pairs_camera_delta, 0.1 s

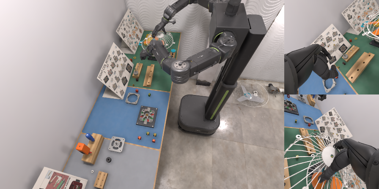R 150 -498 1345, 9 57 82, -92 35 -14, 81, tips 14 -17 101, 14 95 101, 4 95 102, -7 99 97, -23 85 87. L 32 -265 1175, 15 45 88, 89 33 -32, 12, tips 14 -22 90, 15 -56 92, 5 -37 62, -8 -34 55, -18 -34 49. Base. Camera 1127, -9 -57 -82

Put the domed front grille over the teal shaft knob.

R: position x=+0 y=+0 z=-1 rotation rx=+0.1 ry=+0.0 rz=+0.0 thumb thumb_x=-1 thumb_y=+14 thumb_z=+4 index index_x=+3 index_y=-7 index_z=+3 middle middle_x=-1 middle_y=-4 middle_z=+1 ring ring_x=-3 ring_y=-2 ring_z=+1 little little_x=+0 little_y=+1 little_z=-1 | L: position x=+0 y=+1 z=+0 rotation rx=+0.1 ry=+0.0 rz=+0.0 grip=-1 thumb thumb_x=+0 thumb_y=+0 thumb_z=+0 index index_x=+0 index_y=+0 index_z=+0 middle middle_x=+0 middle_y=+0 middle_z=+0 ring ring_x=+0 ring_y=+0 ring_z=+0 little little_x=+0 little_y=+0 little_z=+0 | base forward=-1 left=-5 turn_left=-0.1
